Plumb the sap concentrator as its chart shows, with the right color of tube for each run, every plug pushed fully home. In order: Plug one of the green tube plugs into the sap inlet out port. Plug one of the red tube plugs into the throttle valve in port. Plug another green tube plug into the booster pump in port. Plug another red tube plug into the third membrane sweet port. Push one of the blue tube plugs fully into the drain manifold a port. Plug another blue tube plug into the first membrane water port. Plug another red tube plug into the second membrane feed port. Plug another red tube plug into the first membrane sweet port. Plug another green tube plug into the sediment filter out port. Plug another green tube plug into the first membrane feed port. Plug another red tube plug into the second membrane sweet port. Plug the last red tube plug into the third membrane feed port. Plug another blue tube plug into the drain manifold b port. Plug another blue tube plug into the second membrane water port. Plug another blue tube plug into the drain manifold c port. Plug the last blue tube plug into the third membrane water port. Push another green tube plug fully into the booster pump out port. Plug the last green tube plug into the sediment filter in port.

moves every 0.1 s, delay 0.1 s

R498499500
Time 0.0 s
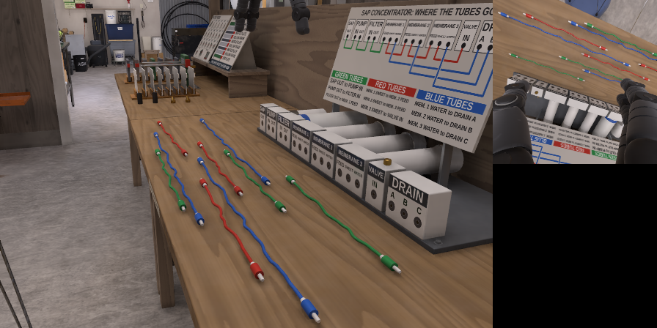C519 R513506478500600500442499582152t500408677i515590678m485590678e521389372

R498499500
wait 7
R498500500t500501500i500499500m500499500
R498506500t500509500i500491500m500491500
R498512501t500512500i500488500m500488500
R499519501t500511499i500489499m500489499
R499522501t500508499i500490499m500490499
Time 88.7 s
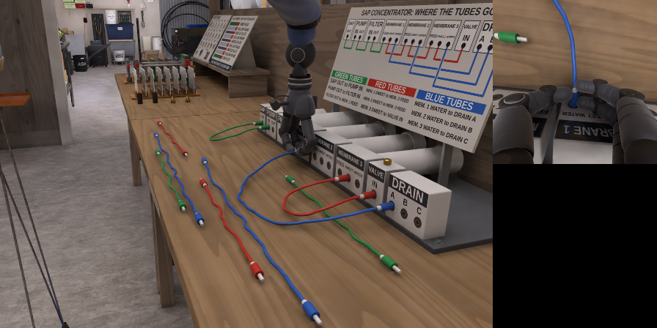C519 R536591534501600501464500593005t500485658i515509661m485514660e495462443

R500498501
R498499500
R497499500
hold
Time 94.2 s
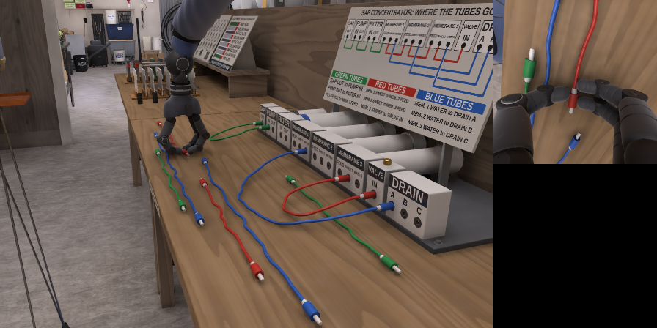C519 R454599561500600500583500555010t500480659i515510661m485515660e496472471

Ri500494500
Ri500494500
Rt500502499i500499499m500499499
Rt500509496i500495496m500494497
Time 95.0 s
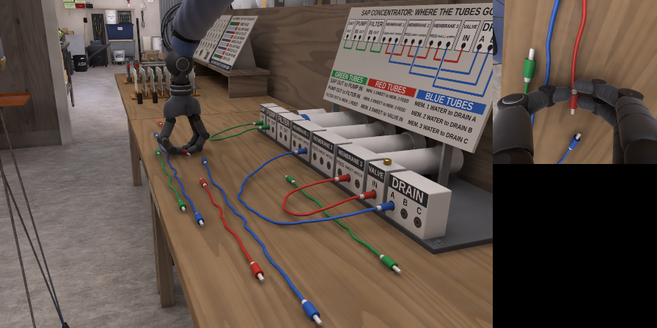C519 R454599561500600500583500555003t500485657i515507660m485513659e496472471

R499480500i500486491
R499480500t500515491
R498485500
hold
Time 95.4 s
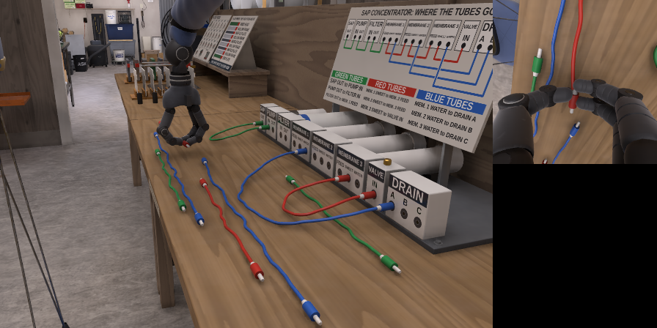C519 R454591561500600501583500555003t500485657i515506660m485513659e497468470

R499498500
hold
hold
hold
hold
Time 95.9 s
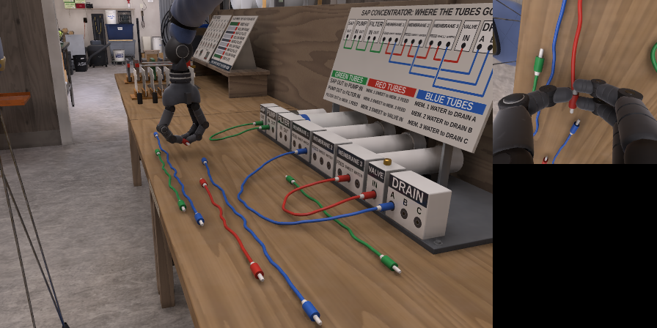C519 R454591561500600500583500555003t500485657i515506660m485513659e497468470

R506492496
R515485490e501486482
R528480482
R539478476
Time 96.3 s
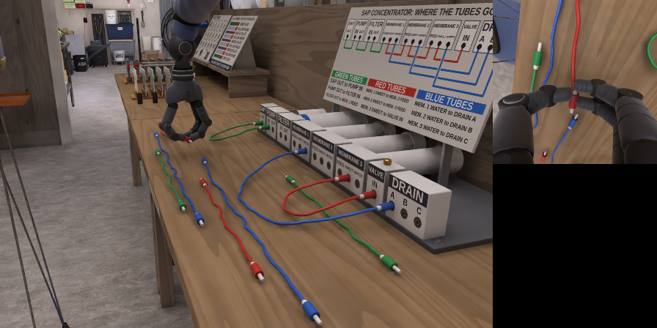C519 R459587558500600500583500556003t500485657i515506660m485513659e497463462

R546483471
R548491469499500500500e495491458
R550496469e495492462
R550498470e494493466
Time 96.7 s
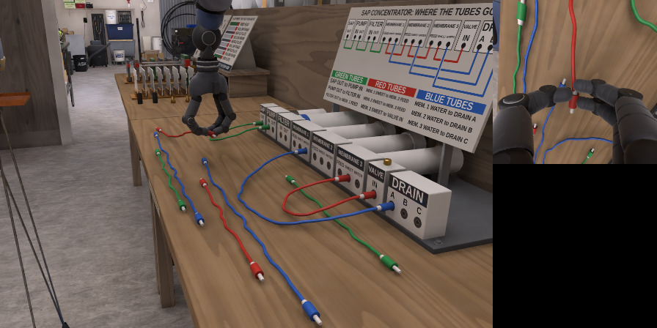C519 R480581545500600500583500556003t500485657i515507660m485513659e495457443

R549499469500498500500e493498467
R549497471500494499500e493496471
R544500472500486498500e494496477
R538499476501478498500
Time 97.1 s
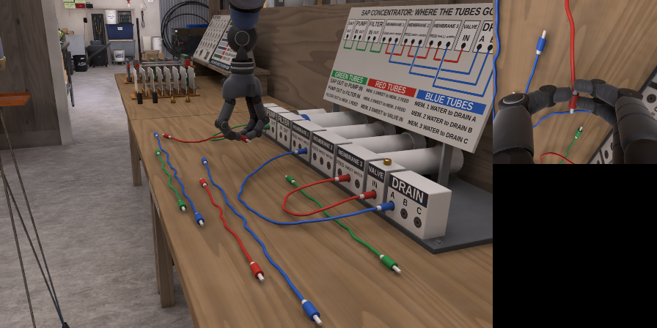C519 R503581531499600500579500561003t500485657i515507660m485513659e492455431

R530499481501470498500
R524499486502465497500
R520499487502463498500e495496487
R518500487502462498500e497494487
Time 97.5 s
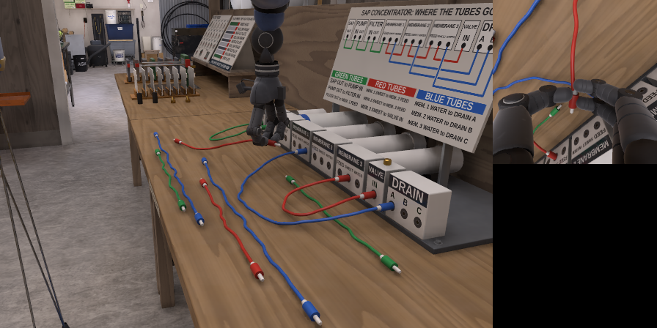C519 R517582523501600503542497591003t500485657i515507660m485513659e490453423

R517500489503462498500e496496488
R519502490503462499500e498497491
R520510493504465500500
R520518497505471500500
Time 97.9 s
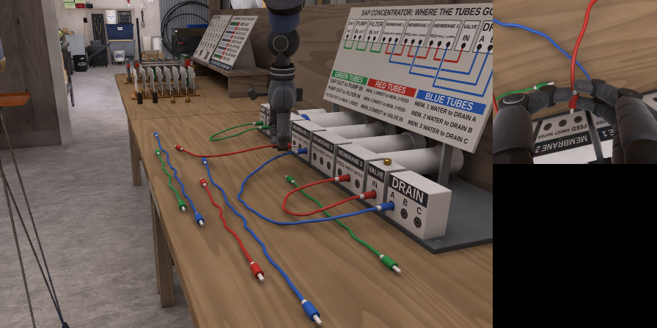C519 R526583518500600508485492599003t500485657i515507660m485513659e489452420

R515519501505480500500
R510514502504488499500
R504506501502495499500
R499500500
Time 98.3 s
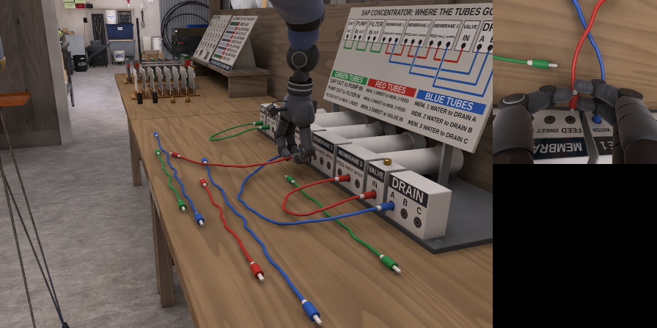C519 R532591518496599513459486590003t500485657i515507660m485513659e489455421

hold
hold
hold
hold
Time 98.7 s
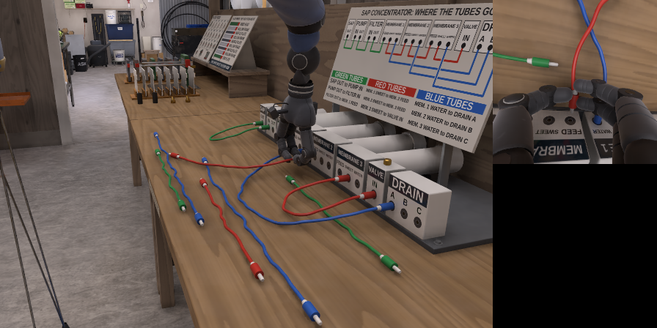C519 R532591518497599514459486590003t500485657i515507660m485513659e489455421

hold
R504498502
R509497504500499500500
R509497504
R507498503
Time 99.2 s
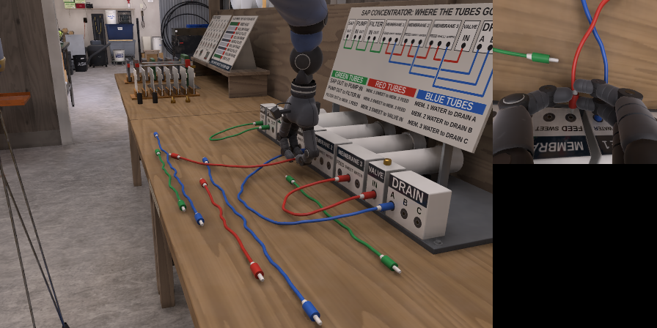C519 R535591519496599514459486590003t500485657i515507660m485513659e490455423

R506498503e504500509
R505498503e503499509
R507498503
R509498504
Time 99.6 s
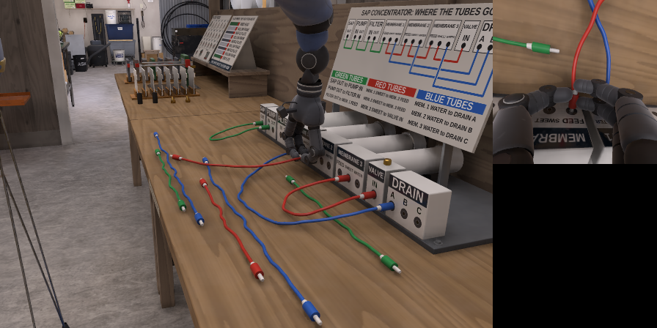C519 R537591520496599514459486590003t500485657i515507661m485513659e491454426

R510498504
R511497505
R509498504
hold
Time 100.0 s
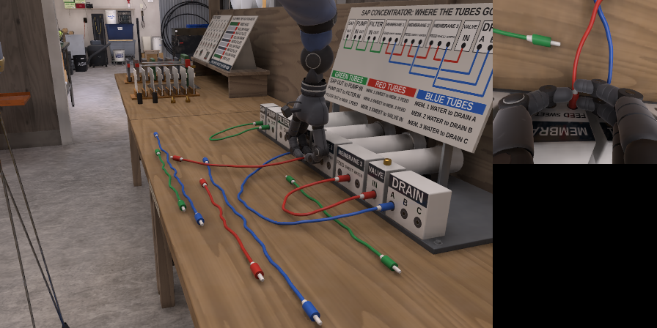C519 R540591521496599513459486590003t500485657i515507661m485513660e491455428

R506497502
R503498501
R500498501
R498498500
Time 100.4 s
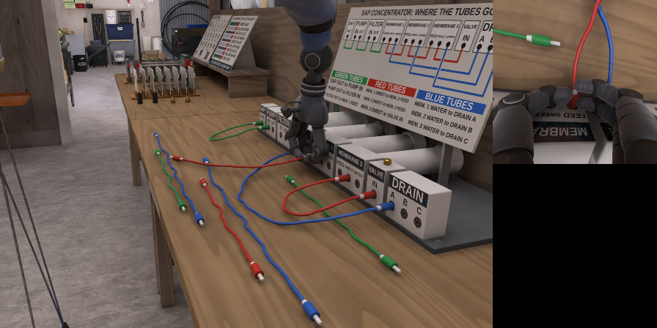C519 R540591521497599514459486590003t500485657i515507661m485513660e491455427

R498498500
hold
hold
Ri500485491m500486493
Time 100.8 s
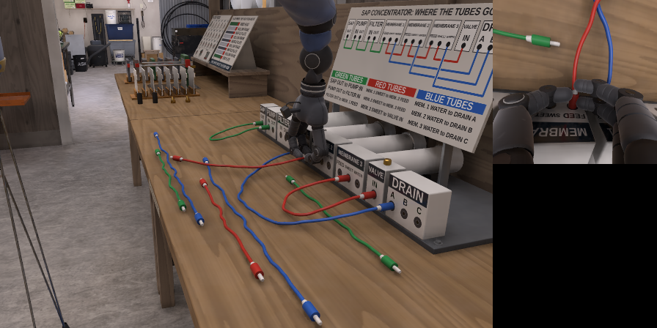C519 R539591521497599514459486590003t500485657i515507661m485513660e491455426

Rt500512493i500489492m500489494
R498498500500499500500t500503498i500501497m500498498
Rt500494501i500511499m500506500
R498499500500499500500t500492501i500512498m500509500
R498497500t500492502i500510498m500509500
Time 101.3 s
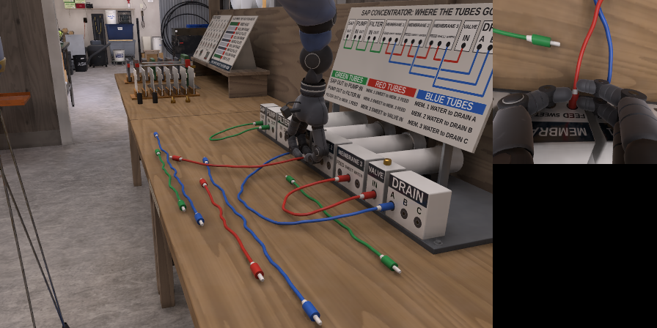C519 R539591521496599514458486590011t500482657i515515661m485516659e491455426

R495488498499500500500t500496501i500506500m500505501
R490479495498499499500i500502500m500501500
R482472494495492498500t500501500i500500501e499484498
R474469495492485498500t500501500m500499500e501479504
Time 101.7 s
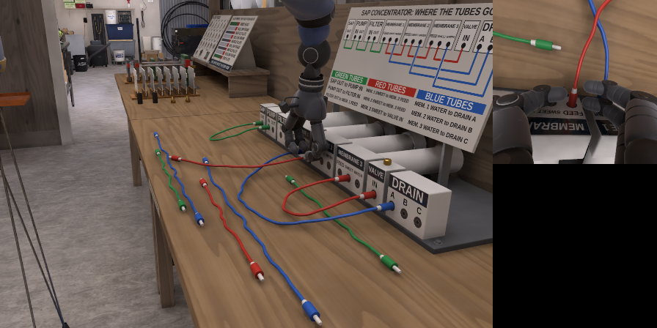C519 R537586519497599512456488589024t500476659i515522660m485522660e490450424

R466472500492478497500e502480510
R462478504493473497500e502483509
R459487509495470498500e503488512
R458496513497469500500e503493510
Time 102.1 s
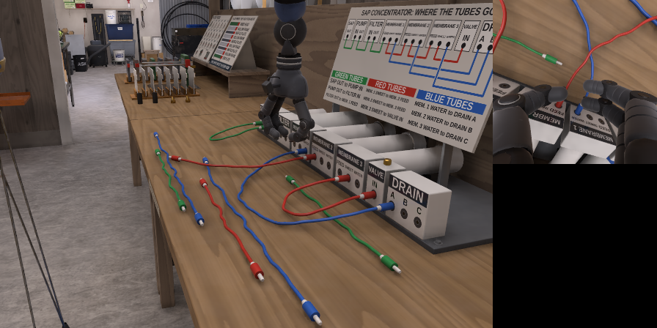C519 R522575519501600501427500569022t500477659i515522660m485521660e491442426

R459499515499469501500e503496511
R458499515500469501500e503497511
R457499515500469501500
R458500514500469501500
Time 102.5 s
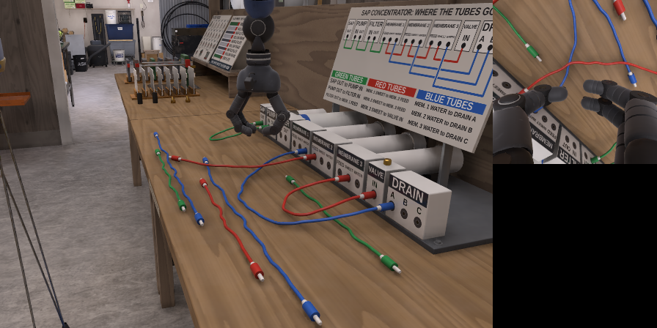C519 R504575526501600500404501527022t500477659i515522660m485521660e492440431

R458501514500469501500
R459502515500469500500e504498518
R459503515500470500500e504498521
R458504515500470501500e505499520
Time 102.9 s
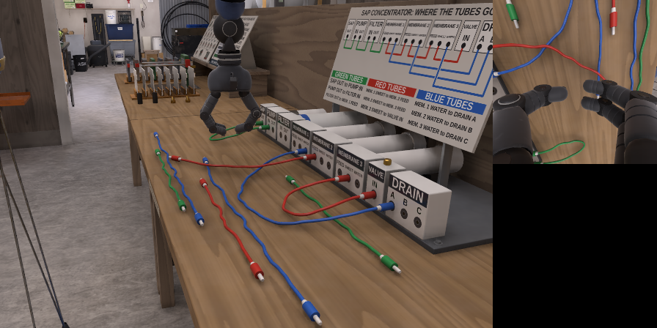C519 R486576532501600500402501479022t500477659i515522660m485521660e494439439

R458504514500469501500
R459506514500469501500
R458508514500470501500
R459506515500470500500e504504528
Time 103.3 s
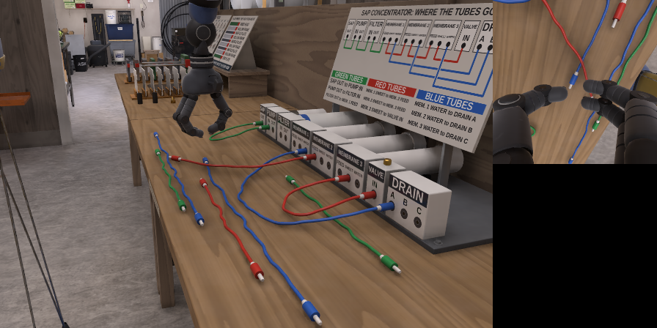C519 R468579538500600500423500436022t500477659i515522660m485521660e496440451

R461506514500471500500e503503531
R464506513500474500500e503504527
R473504510500481501500e501505521
R482503506500487501500e500504513
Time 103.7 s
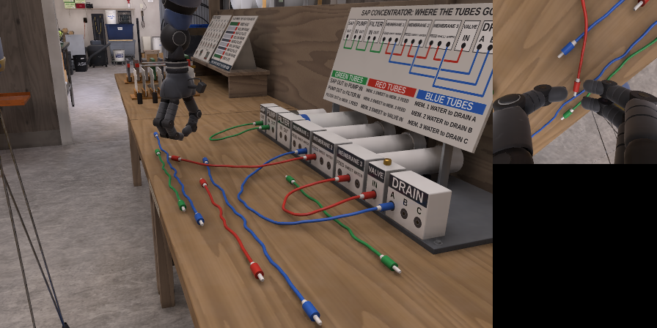C519 R452582544500600500455500411022t500477659i515522660m485521660e497441465

R491500502
hold
R499499500500500500500
hold
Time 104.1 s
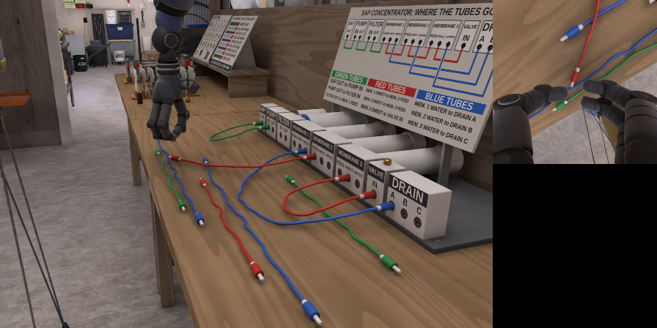C519 R449583545500600500463500407022t500477659i515522660m485521660e497441467

R499500501
R501505499500501502500
R503511497499501505500
R506518495498502508500
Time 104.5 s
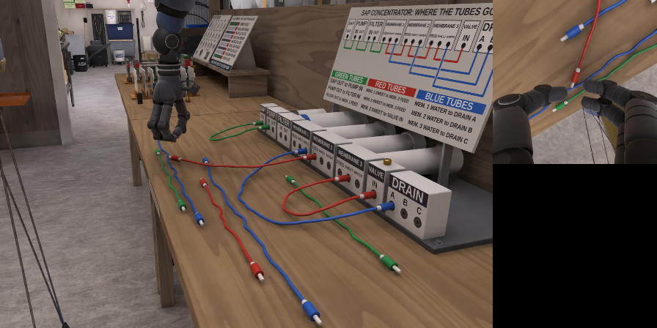C519 R450585545498600499462498407022t500477659i515522660m485521660e497443465

R509523494498503510500e500528479
R506524495499502507500
R502521497500501504500
R500514499e499521492
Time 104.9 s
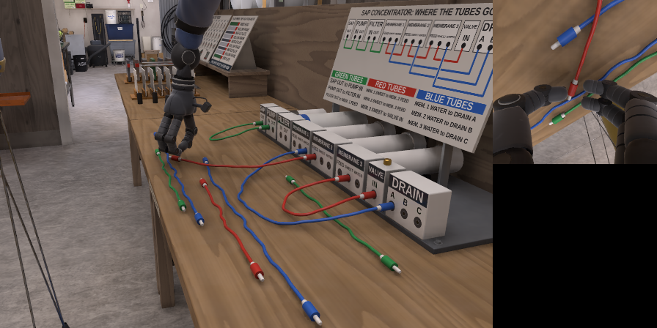C519 R453595543486599497460491409022t500477659i515522660m485521660e497453460

R499508500e499516494
R498504500
hold
hold
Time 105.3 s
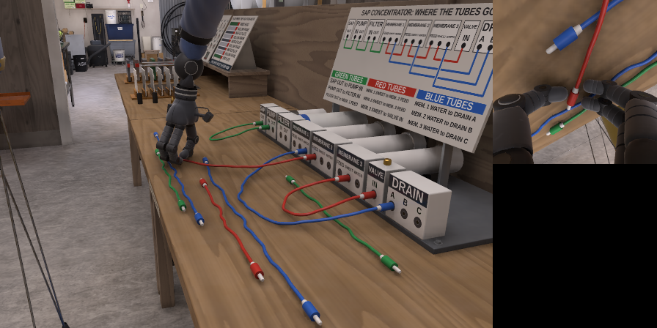C519 R453599542485599497460491409022t500477658i515522660m485521660e497457458

hold
hold
Rt500503500i500495499m500496500
Rt500504500m500495500
Rt500504500i500495500
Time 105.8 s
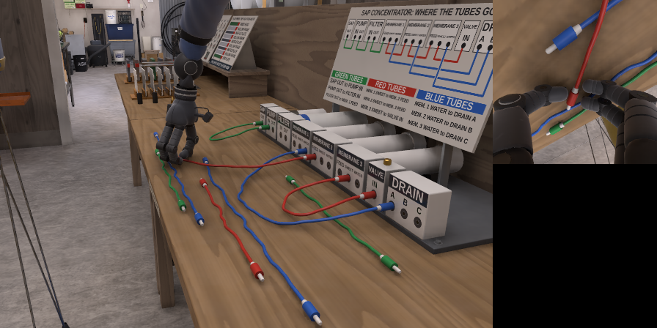C519 R453599542485599497460491409017t500480658i515519660m485519660e497457458

Rt500503500i500495500m500495500
Rt500503500i500495500m500495500
Rt500503500i500495500m500495500
Rt500498500i500495500m500495500
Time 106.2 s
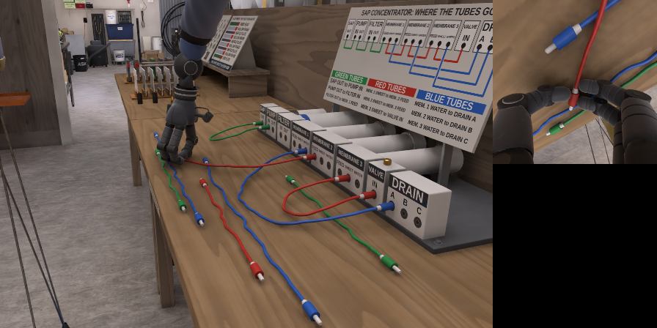C519 R453599542485599497460491409009t500483659i515514660m485514660e497457458

Ri500495500m500501500
R499499501i500494500m500501500
Ri500494500
Ri500494500
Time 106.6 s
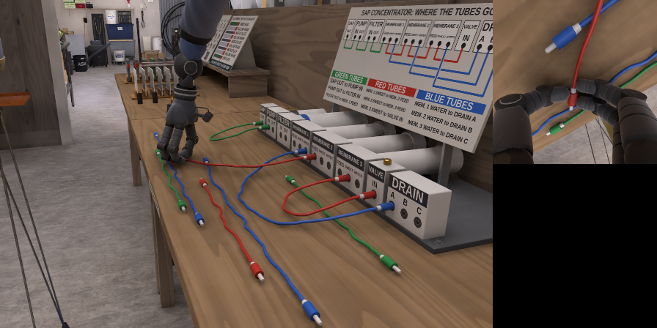C519 R453599542485599497460491409010t500480659i515509661m485513660e497457459

Ri500494500
Rt500503500i500499499m500499500
Rt500509496i500495496m500494497
Rt500515492i500490493m500489494
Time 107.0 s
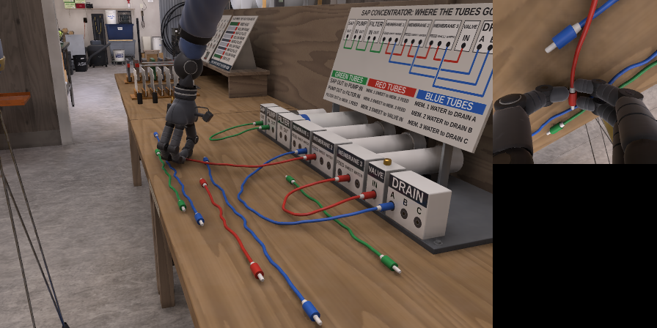C519 R453599542485599497460491409007t500481659i515508661m485513660e497457459

Rt500518489i500486491m500486492
R499497500t500517491m500487493
R499490500i500485492
R498482500t500515492i500486493m500488494
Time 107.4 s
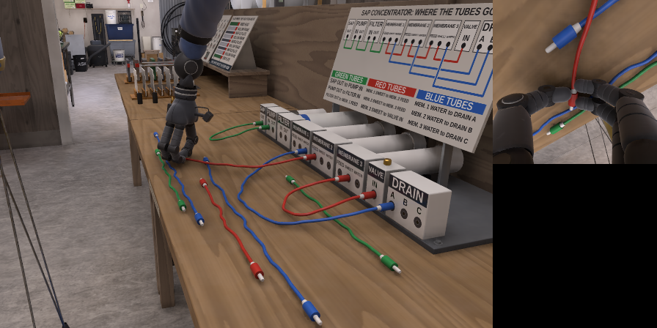C519 R453597542485599497460491409004t500483658i515508660m485512660e497456458

R498479500t500512494i500489494m500490495
R499482500i500488493
R499489501
hold
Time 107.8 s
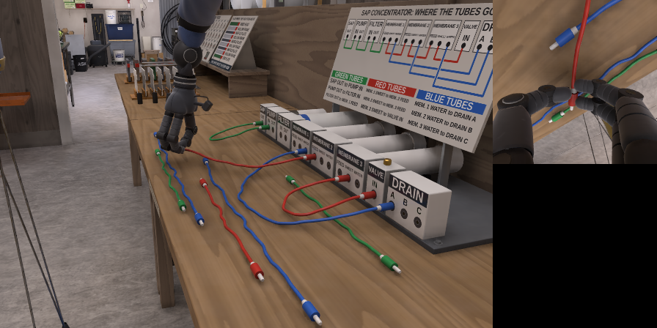C519 R453591542485599497460492409004t500483659i515508661m485512660e497452456

hold
hold
R505493499500504498500
R513488499501510495500
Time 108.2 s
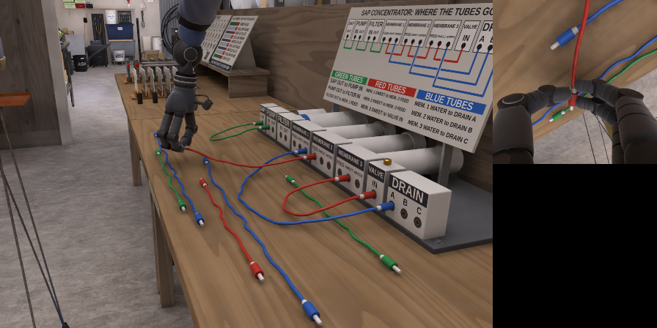C519 R454590542486599498458492410004t500483659i515508661m485512660e497452456

R522483499501517492500e498488486
R528481498500523491500t500514492i500487492m500488494
R532483498499528493500t500516491i500485491m500487493
R533487498499531495500t500517489i500484490m500486492
